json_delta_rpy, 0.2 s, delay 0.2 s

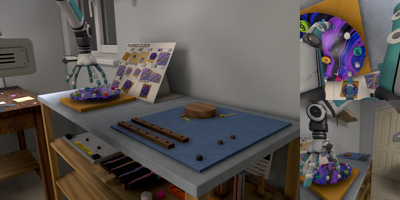R 533 469 84, 0 0 -100, 95 32 0, 158, tips 0 -87 147, 113 -37 129, 52 71 147, -51 71 147, -112 -36 130. Base. Camera 19 -708 295, 59 77 -24, 79 -61 -4

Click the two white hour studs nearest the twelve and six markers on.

{"arm": {"position": {"x": -0.1, "y": 0.4, "z": -8.6}, "grip": 0.97, "thumb": {"thumb_x": 0.0, "thumb_y": 3.6, "thumb_z": 0.9}, "index": {"index_x": -0.8, "index_y": -0.4, "index_z": 1.4}, "middle": {"middle_x": -2.2, "middle_y": -2.5, "middle_z": 1.7}, "ring": {"ring_x": 1.9, "ring_y": -2.8, "ring_z": 0.8}}}
